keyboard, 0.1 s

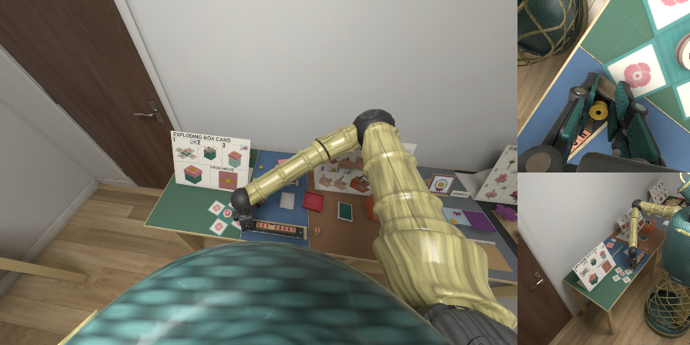R -58 778 312, 0 100 0, -23 0 97, 23. Base. Camera 825, 0 78 62, 100 0 0

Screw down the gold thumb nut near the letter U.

> d1 w4 e12 x8
